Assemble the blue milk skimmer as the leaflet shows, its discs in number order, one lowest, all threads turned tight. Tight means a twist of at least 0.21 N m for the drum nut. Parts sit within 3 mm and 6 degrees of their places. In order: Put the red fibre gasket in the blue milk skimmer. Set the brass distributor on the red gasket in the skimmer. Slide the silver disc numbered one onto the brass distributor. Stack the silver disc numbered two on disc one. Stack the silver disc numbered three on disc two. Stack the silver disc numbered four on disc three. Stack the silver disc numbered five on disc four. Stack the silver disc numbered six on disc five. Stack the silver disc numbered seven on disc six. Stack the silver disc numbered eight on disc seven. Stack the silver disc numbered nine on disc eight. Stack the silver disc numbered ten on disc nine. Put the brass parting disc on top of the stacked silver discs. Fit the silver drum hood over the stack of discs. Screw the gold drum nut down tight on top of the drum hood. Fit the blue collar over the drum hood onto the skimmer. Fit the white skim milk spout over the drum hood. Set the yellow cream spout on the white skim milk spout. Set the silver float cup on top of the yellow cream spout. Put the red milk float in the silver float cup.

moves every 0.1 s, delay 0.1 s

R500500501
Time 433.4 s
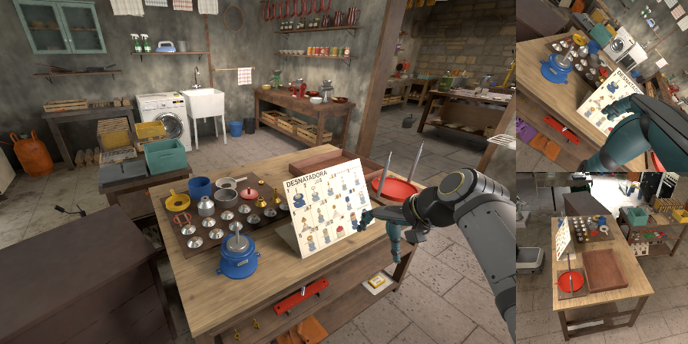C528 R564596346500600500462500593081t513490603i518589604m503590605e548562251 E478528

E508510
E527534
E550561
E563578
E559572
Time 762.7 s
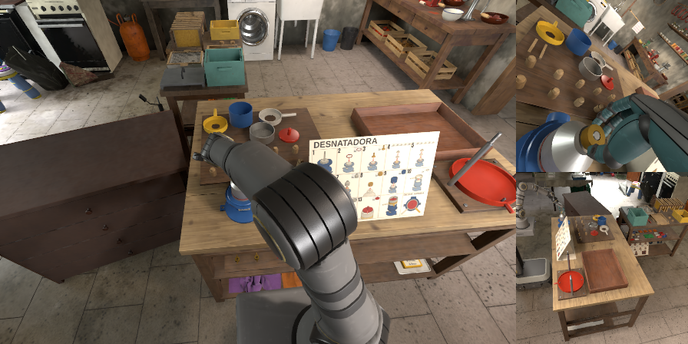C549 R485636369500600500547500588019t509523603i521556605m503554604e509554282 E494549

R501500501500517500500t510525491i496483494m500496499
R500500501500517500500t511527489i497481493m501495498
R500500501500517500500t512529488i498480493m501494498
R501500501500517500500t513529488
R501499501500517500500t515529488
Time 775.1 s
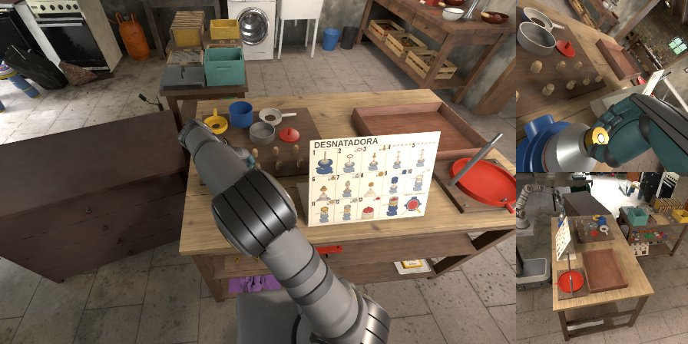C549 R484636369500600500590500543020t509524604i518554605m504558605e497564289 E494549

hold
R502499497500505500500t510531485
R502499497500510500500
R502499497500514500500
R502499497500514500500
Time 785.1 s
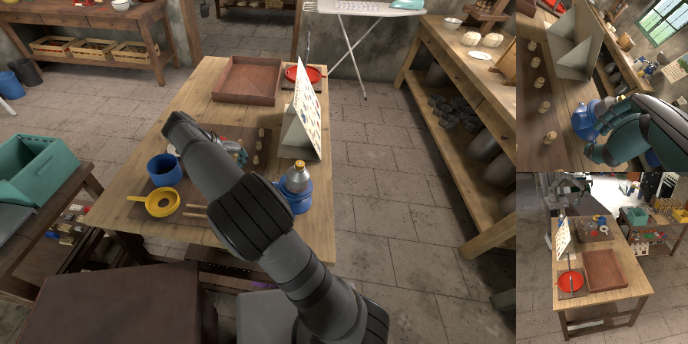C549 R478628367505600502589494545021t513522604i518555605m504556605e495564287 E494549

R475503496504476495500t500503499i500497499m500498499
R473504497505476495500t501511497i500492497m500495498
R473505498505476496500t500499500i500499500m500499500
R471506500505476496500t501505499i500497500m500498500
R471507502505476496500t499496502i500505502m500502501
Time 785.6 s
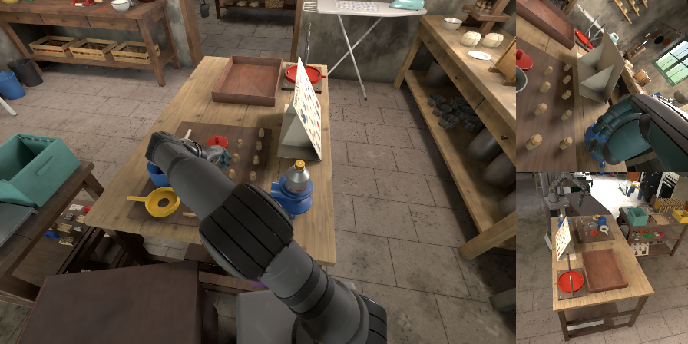C549 R468629366510599511568485572008t513529603i518549604m504551604e494563282 E494549

R469508504505476496500
R468509506506476497500
R466509508506476498500
R465510510506476498500
R463512513506476499500
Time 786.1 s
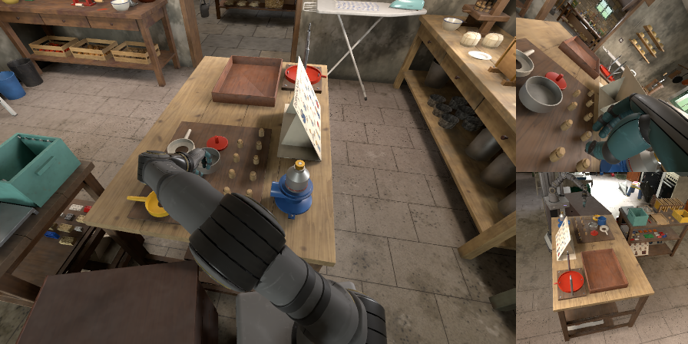C549 R455632368510597522539476589015t512525605i518553606m504553605e492564279 E494549

R461513515506476499500
R459514518506476500500
R458515521507476500500
R456516524507476501500
R455517525507476501500
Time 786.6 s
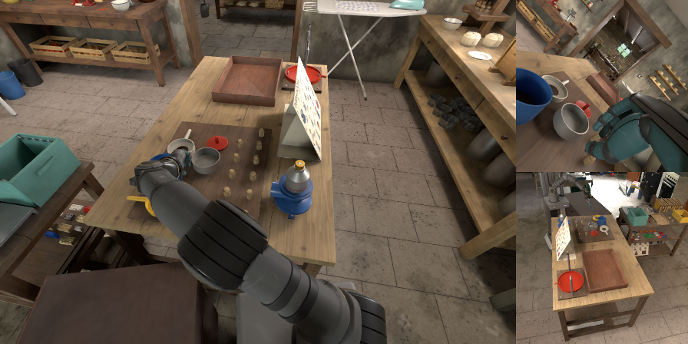C549 R438638374503595532508468594016t512525605i518553606m504553605e486570281 E494549

R455518525507476501500
R456519525506476502500
R458526524506477502500
R463532522505480502500
R474536517504486502500
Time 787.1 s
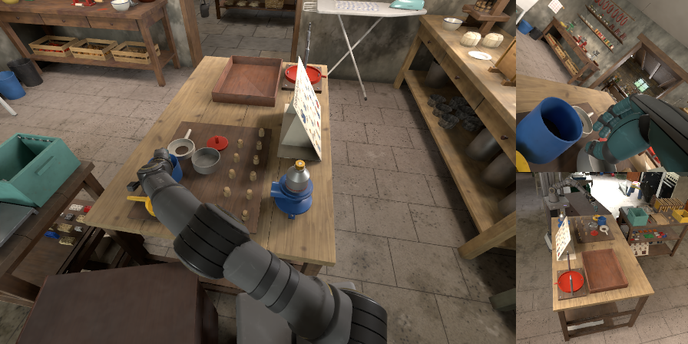C549 R419645384491591539477460589016t512525605i518553606m504553605e481583289 E494549

R484534510503491502500
R493524505
hold
hold
hold
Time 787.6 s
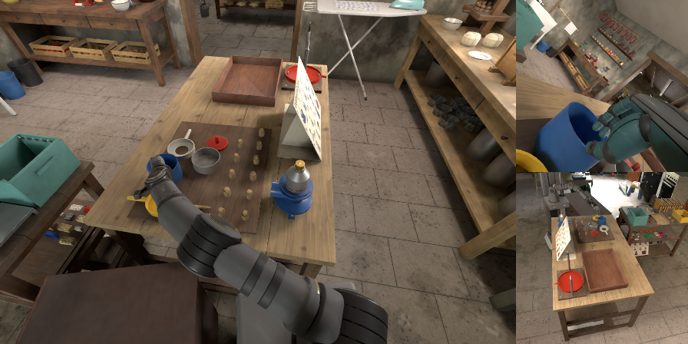C549 R412657388484590541466456583016t512525605i518553606m504553605e477596292 E494549

hold
hold
R501509502
R502518503
R502523503
R501521502
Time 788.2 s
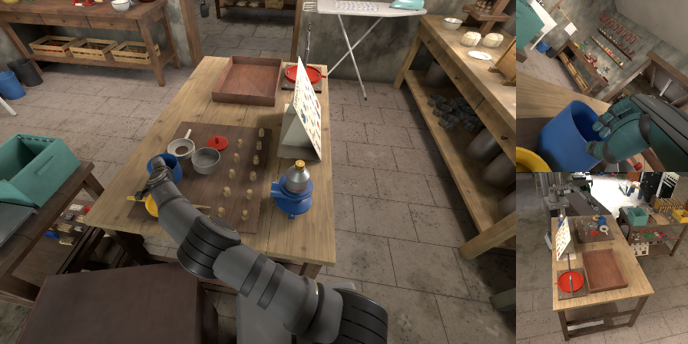C549 R412660389484590541466456583016t512525605i518553606m504553605e477599293 E494549

R501513501
hold
hold
R501500500
hold
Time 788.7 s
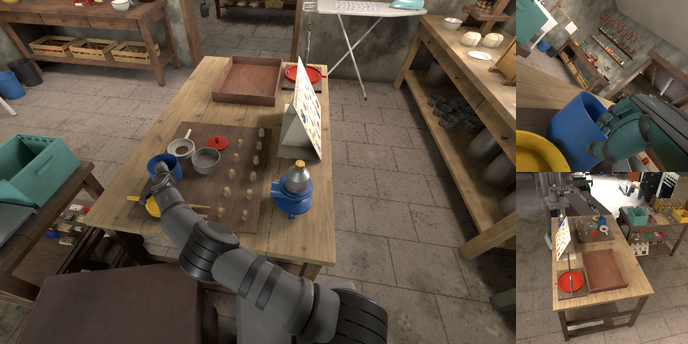C549 R412665389484590541467456583016t512525605i518553606m504553605e476603293 E494549

hold
Rt500506500i500494500m500495500
hold
Rt500506500i500494500m500495500
Rt500505500i500493500m500495500
Rt500505500i500494500m500495500
Rt500505500i500495499m500495500
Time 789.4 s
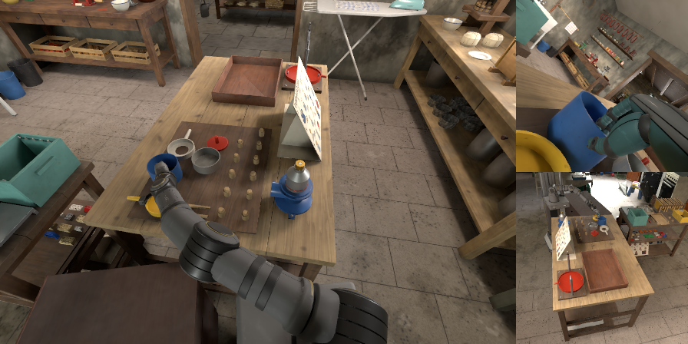C549 R412665389484590541467456583003t512532605i518547606m504548605e476603293 E494549

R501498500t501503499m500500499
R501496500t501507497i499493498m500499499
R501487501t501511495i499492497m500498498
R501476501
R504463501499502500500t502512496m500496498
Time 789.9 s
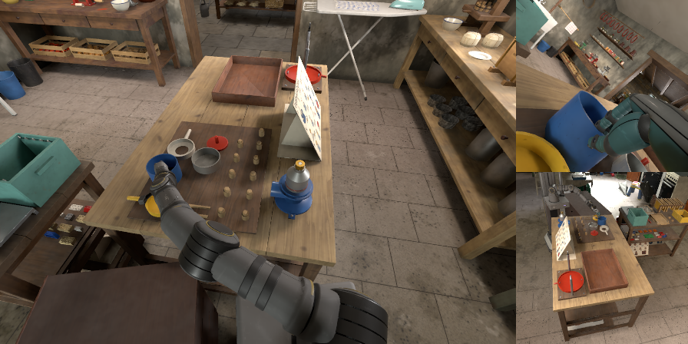C549 R412664389484590541467456583000t512532605i518544606m504546605e476602293 E494549

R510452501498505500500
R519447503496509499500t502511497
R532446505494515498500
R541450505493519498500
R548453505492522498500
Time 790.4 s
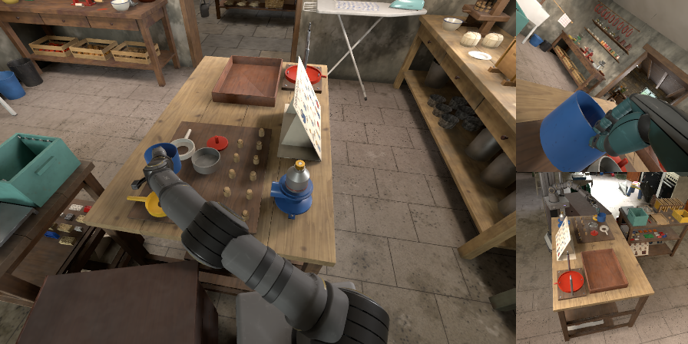C549 R417647390488591539474459587000t511534604i518543606m503546605e481588294 E494549

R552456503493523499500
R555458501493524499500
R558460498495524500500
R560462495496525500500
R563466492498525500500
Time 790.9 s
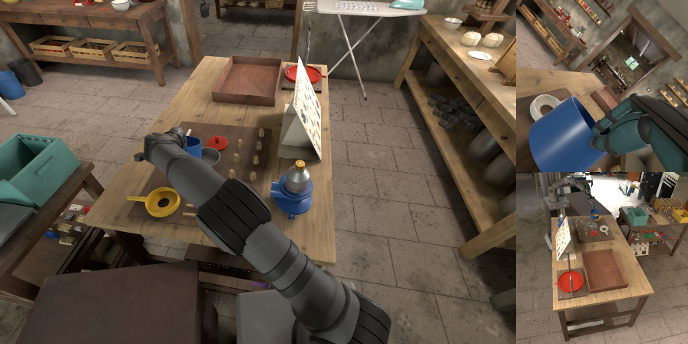C549 R438629391500595532502468595000t512534605i518544606m504546605e490573293 E494549

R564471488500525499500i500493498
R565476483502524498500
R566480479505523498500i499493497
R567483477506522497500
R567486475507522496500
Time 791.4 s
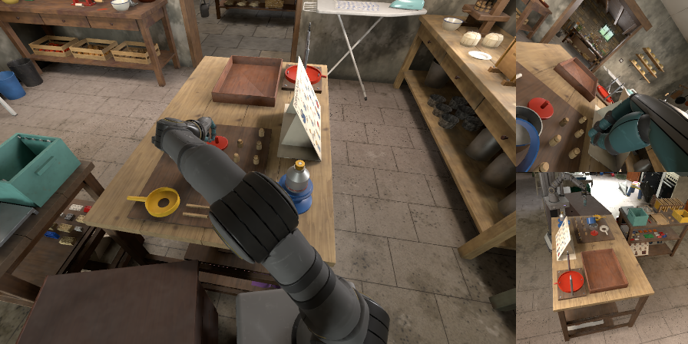C549 R463618386511594531532467589000t511537604i518541605m504544604e497562286 E494549

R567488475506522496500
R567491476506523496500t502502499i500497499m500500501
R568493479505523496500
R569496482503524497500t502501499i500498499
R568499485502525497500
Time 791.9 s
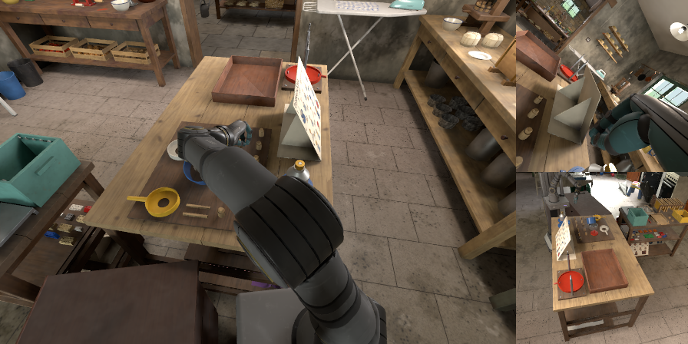C549 R490613376525591534555458572000t511536604i518542605m504544605e506554277 E494549

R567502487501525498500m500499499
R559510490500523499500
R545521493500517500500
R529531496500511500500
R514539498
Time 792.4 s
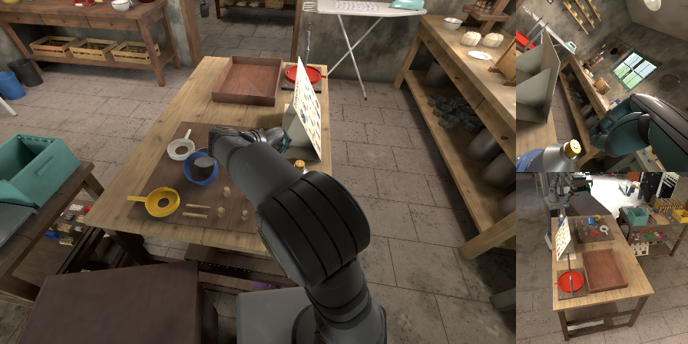C549 R515615370536590525574456551000t511536603i518542605m504543604e510552278 E494549

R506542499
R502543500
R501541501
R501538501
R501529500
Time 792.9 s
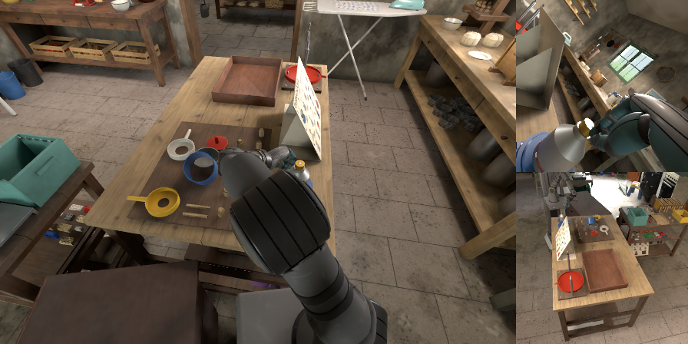C549 R519632370538590524576456547000t511536603i518542605m504543604e502557282 E494549

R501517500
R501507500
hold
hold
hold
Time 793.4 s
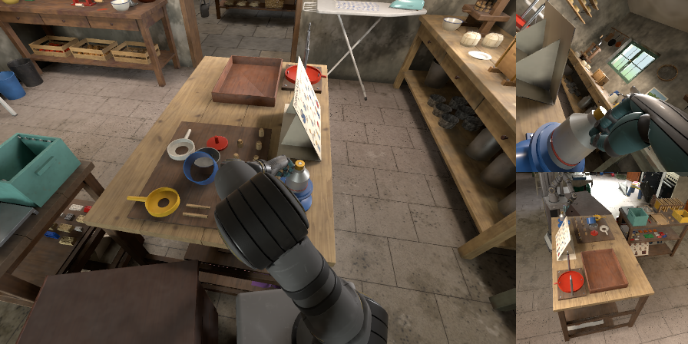C549 R518639370537590524576456547000t511536603i518542605m504543604e498560284 E494549

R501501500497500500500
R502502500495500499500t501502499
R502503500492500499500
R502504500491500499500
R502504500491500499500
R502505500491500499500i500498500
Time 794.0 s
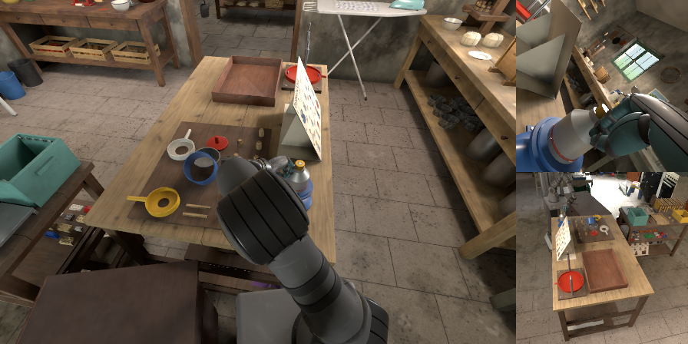C549 R519640369538591516576459551000t511536603i518542605m504543604e499561285 E494549

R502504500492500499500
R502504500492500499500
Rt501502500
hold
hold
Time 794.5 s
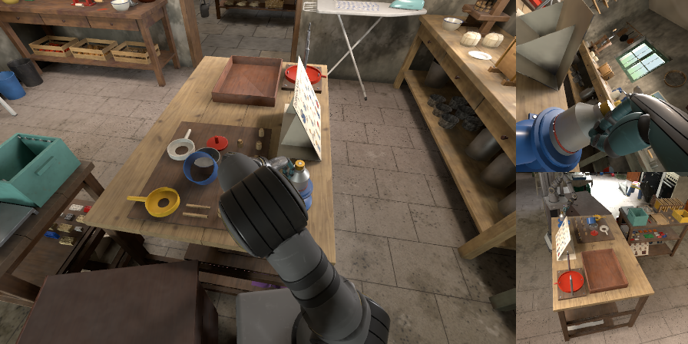C549 R519642369540591507575463555000t511535603i518542605m504543604e499562288 E494549

hold
R501487500
R499475501t501499500i500501500m500502501
R491462501502497499500t501493501i500510502m500507501
R479458502503493497500t501489500i501510500m500510500
R461467503506487496500t501491500i501511501m500508500
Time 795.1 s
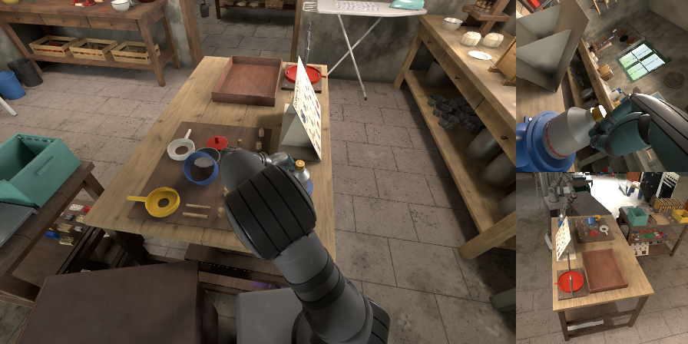C549 R519636369540591507575463555000t511534604i518542606m503546605e501559286 E494549

R446480505509482495500i500510500
R437492506511479494500i499504499
R433498506512478494500
R432500506513477495500
R432501505513477496500
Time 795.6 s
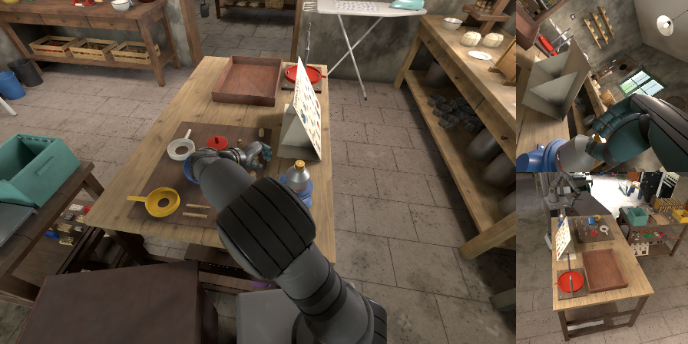C549 R498627371542586527557451566016t512525604i518554606m503553605e499559280 E494549

R433501506514477497500t500500501
R434501506514477498500
R434501506514477499500
R434502506513477499500
R434502506513477500500
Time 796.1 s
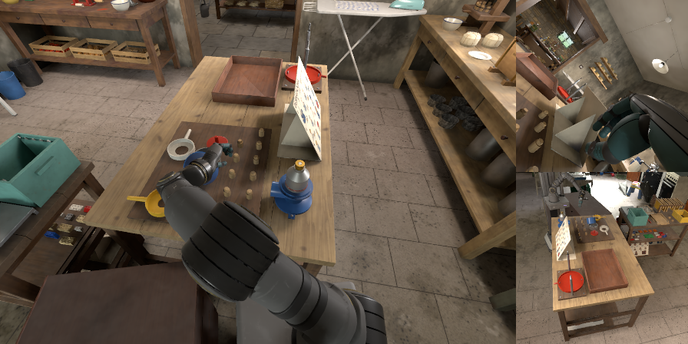C549 R470627375533577555533436569016t512525605i518553605m503553605e489565277 E494549

R436506507513477501500
R443517506512479501500
R454531505510483501500
R471544504507489501500
R485553503
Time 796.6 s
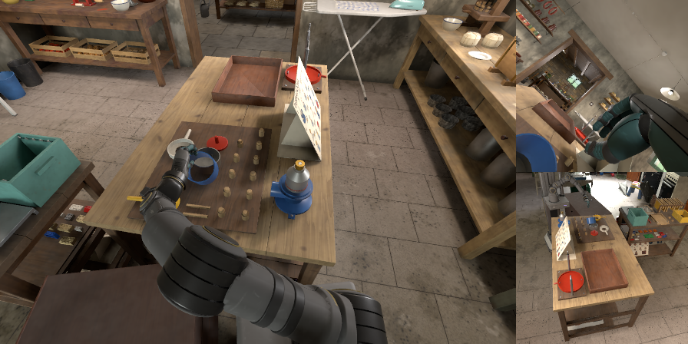C549 R445631378514565574513424564016t512525605i518553605m503554605e480577276 E494549

R495557502501497501500
R499557501
R501551500
R502541500
R502526500
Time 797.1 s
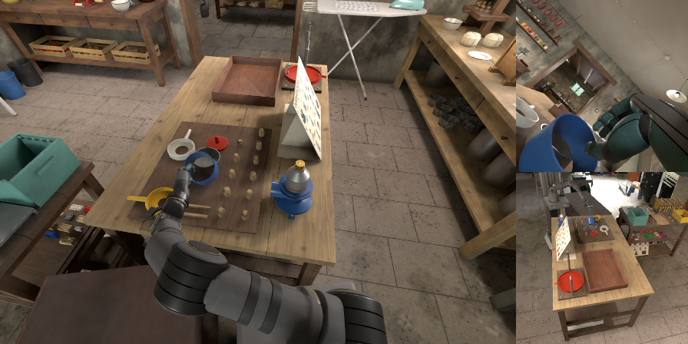C549 R440653378509563577510422562016t512525605i518553605m503554605e473593278 E494549

hold
hold
hold
R501500501
hold
R502503503500500501500
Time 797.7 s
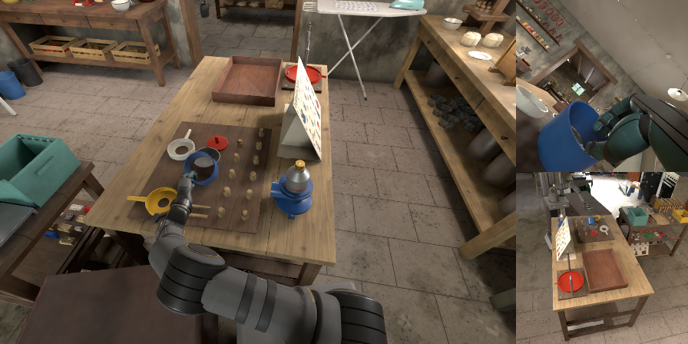C549 R441660378509563577510423563016t512525605i518553605m503554605e472597279 E494549

R504508506501499504500
R504514509501499505500
R504517512
R502518512
R502516511
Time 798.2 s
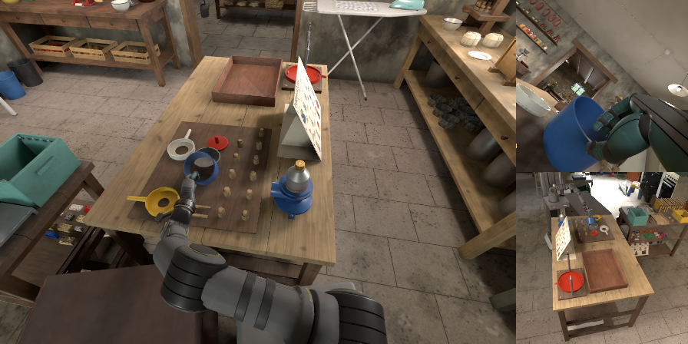C549 R441664381506563578513422562016t512525605i518553605m503554605e472601281 E494549

R501512508
hold
R501502502
hold
R501500500
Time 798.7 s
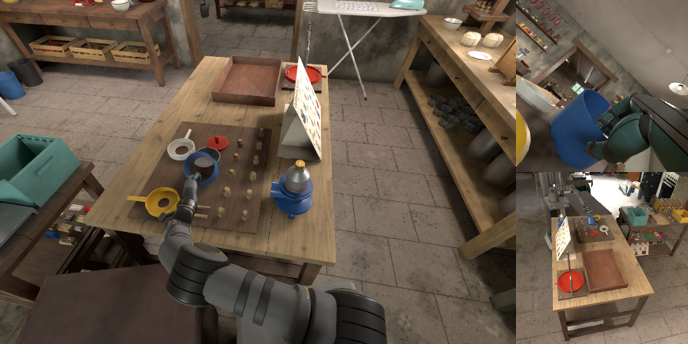C549 R442668384506563578513423562016t512525605i518553605m503554605e472606284 E494549

hold
Rt500504500i500498500m500498500
Rt500506500i500495500m500495500
Rt500506500
Rt500506500i500495500m500495500
Rt500506500i500495500m500495500
Rt500506500i500495500m500495500
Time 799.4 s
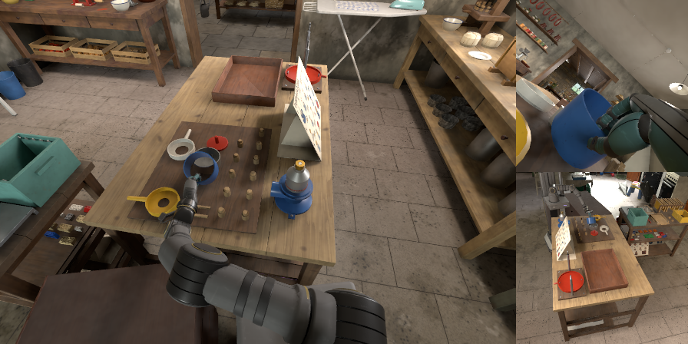C549 R442668383506563578513423562004t512532605i518548605m503548605e472606284 E494549

Rt500501500i500494500m500499500
R501497501t501506498i500497499m500499499
R501494501t501510496i499495497m500498498
R501488502497500500500i499497498
R501482504494500500500t501508497
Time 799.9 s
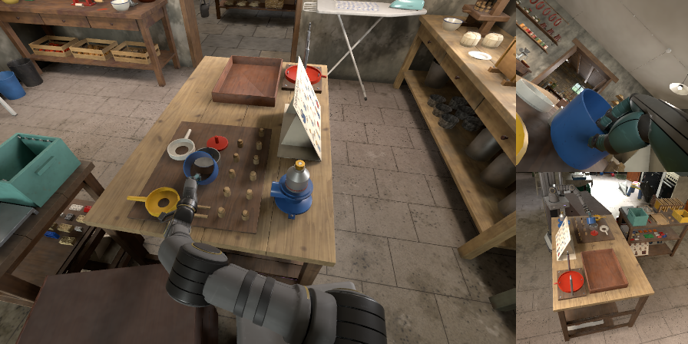C549 R442667384506563577513423562000t512534605i518546606m503547605e472605284 E494549

R500477506491500500500i500496498
R501475507489500500500i500494498
R500474507489500500500t501508497
R501474507489500500500t501509497m500497499
R501474507489500500500i499493497m500496498
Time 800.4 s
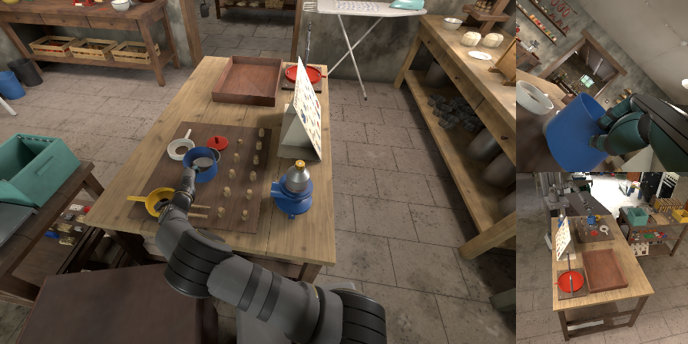C549 R442659386506573569513431572001t512534605i518547606m503547605e474595285 E494549

R501473507488500500500t501510497
R501473508488501500500
R501473508489501500500
R501474507489501500500
R501474507489500500500
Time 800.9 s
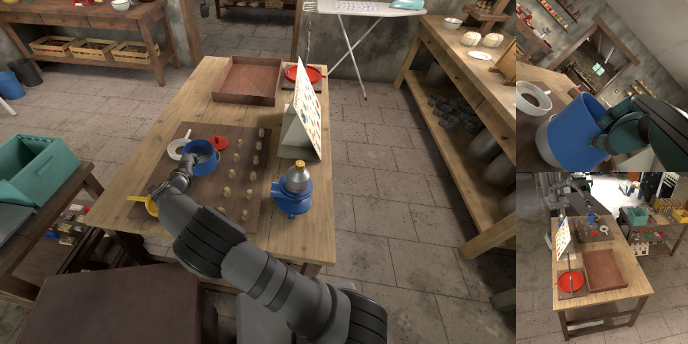C549 R442649388507583556513444582000t512534605i518546605m503547605e480584288 E494549

R501475507489500500500
R501477507490500500500
R500484504
hold
hold
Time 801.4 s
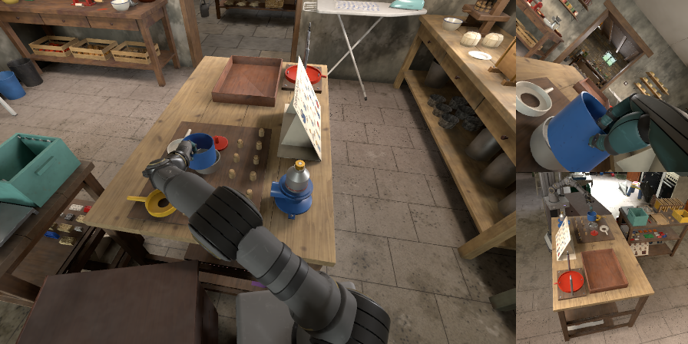C549 R442641390507589544513455588000t512534605i518546605m503547605e486578293 E494549

hold
hold
R511494498500503500500
R523487495500507500500
R538478491500512500500
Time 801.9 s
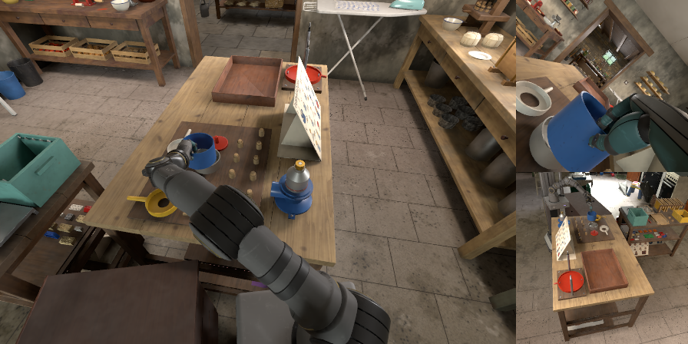C549 R443640390507590544515456588000t512534605i518546605m503547605e486577293 E494549

R548472488500516500500
R555468486500518500500
R558467485500519500500
R559466485500520500500
R559466485500520500500
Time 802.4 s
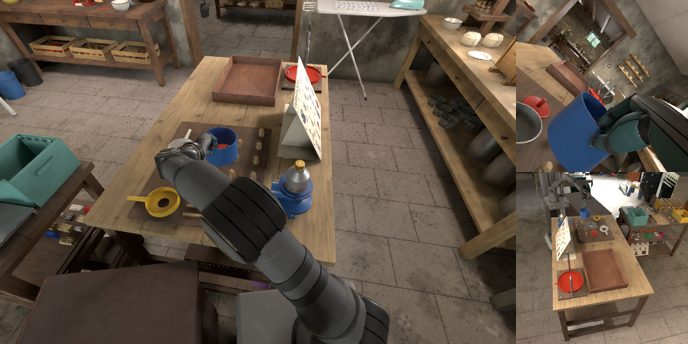C549 R462628384516590541534455583000t512534605i518546605m503547605e493566288 E494549

R560467485500520500500
R561468484500520500500
R563471484500520499500
R564476484500521499500
R565483484499522499500
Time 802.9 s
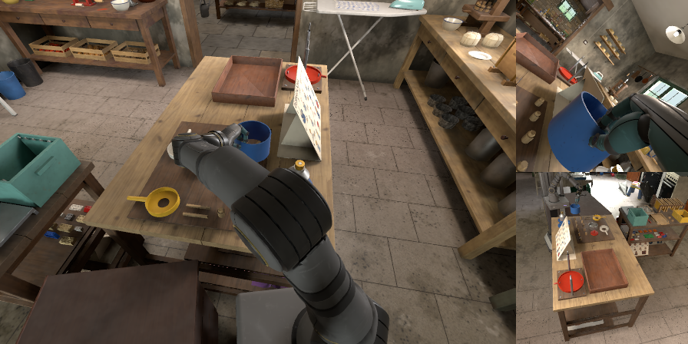C549 R487616378526589536555455571000t512534605i518546605m503547605e503557282 E494549

R566490484499522500500
R565498484500522500500
R561505485500520500500
R548517489500516499500
R532527493500511499500
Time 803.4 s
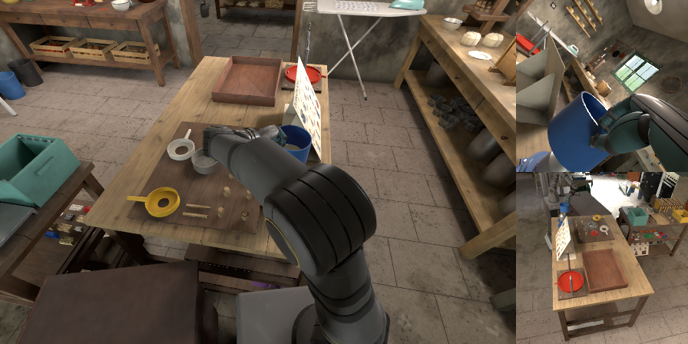C549 R512614371535590527573456552000t512534605i518546605m503547605e512552280 E494549

R517536496
R507539499
R503541500
R501541500
R501538500
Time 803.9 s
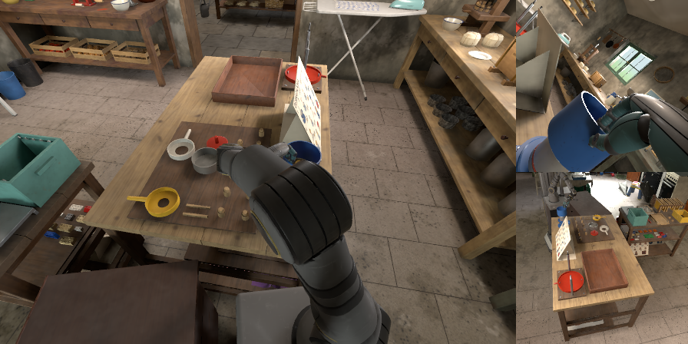C549 R518628370538589524576455547000t512534605i518546605m503547605e508554283 E494549

R501533500
R501522500
hold
hold
hold
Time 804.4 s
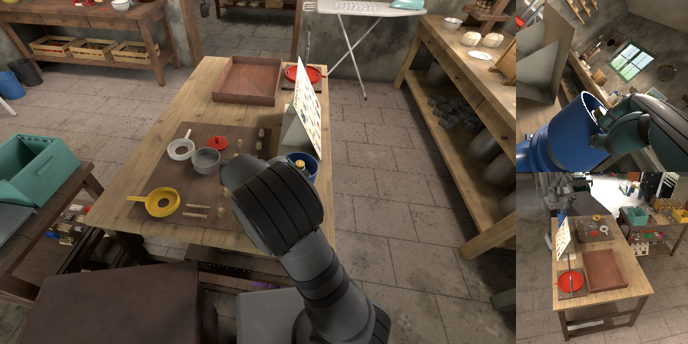C549 R518639370538589524576455547000t512534605i518546605m503547605e503559287 E494549

hold
R500504500500500499500
R499509500500500497500
R499514501501500496500
R500516501
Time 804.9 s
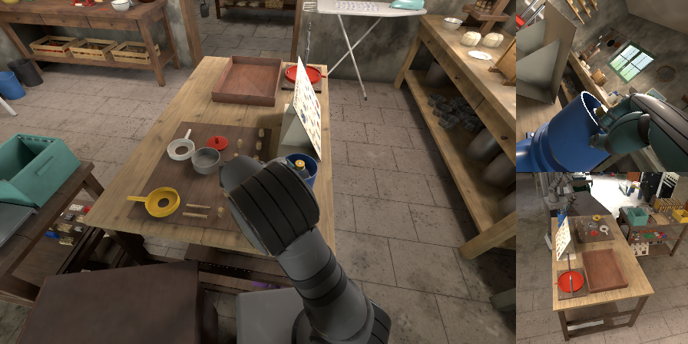C549 R518641370539589524575454547000t512534605i518546605m503547605e502560288 E494549

R500515501
R501512500
R501509500
R501508500
hold
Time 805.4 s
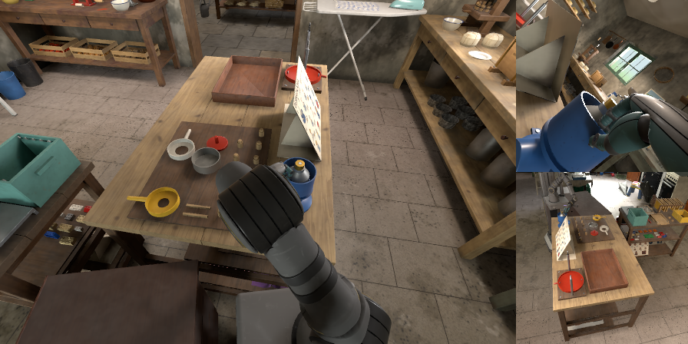C549 R518646370541588525574452547000t512534605i518546605m503547605e498563290 E494549

hold
R501501500
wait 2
Rt500506498i500495498
Rt500502499i500498499m500499499
Rt500499500i500501500m500501500
Rt500499500i500501500m500501500
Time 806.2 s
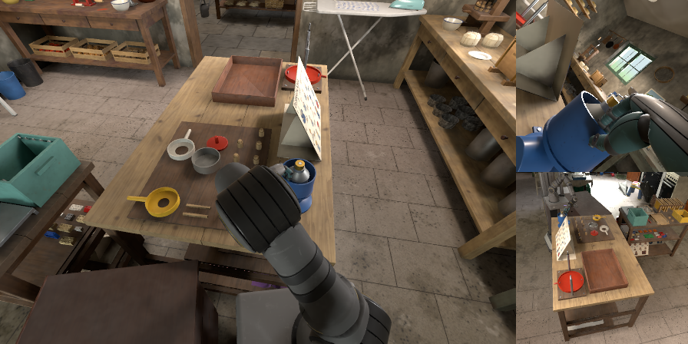C549 R518647370541588525574452546001t512534605i518547605m503548605e498564290 E494549

Rt500498500i500501500m500502500
Rt500497500i500502500m500502500
Rt500492500i500506500m500505500
Rm500505500
Rt501495500i500503500m500503500
hold
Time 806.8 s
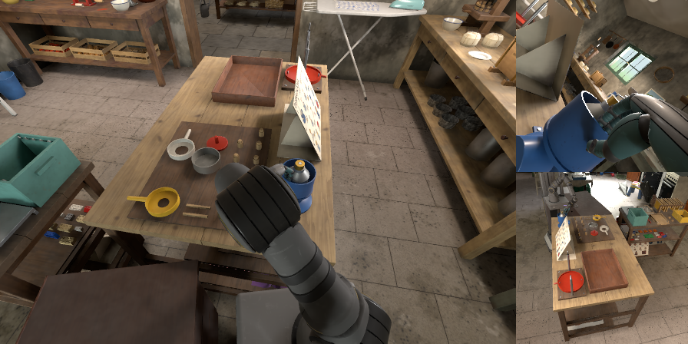C549 R518647370541588525574452546015t512526605i518554605m503554605e498564290 E494549

R501498501m501499500
R501490501
R501480501
R501469501
R502462502
R503456507500498500500
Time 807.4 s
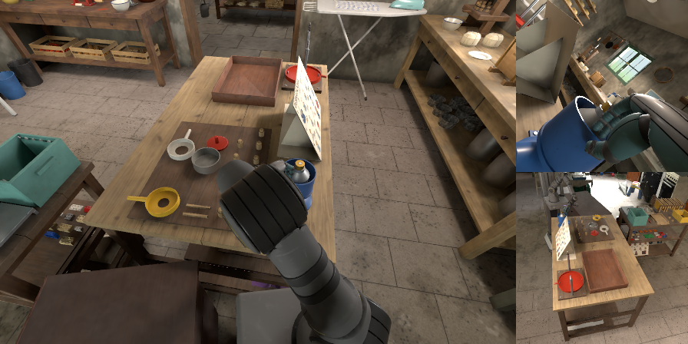C549 R518643370541588525574452547016t513525605i518554605m504553605e500561289 E494549

R505453514500495500500
R509453527500490500500
R514456538500487500500
R517461548500484500500
R518466552500482500500
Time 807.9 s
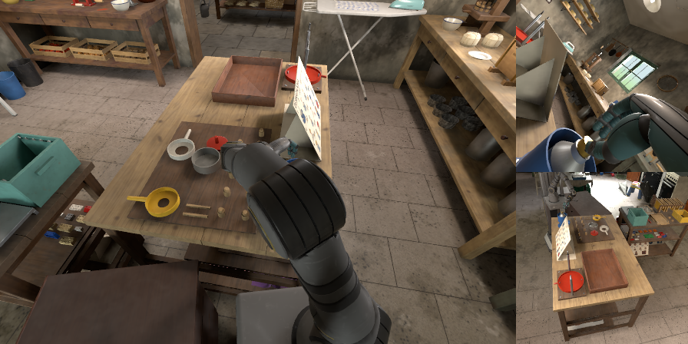C549 R520624377539588528570452553016t513525605i518554605m504553605e508555285 E494549

R519468555500481500500
R519469556501480500500
R519469556501480500500
R518470553501481500500
R516475545501484500500
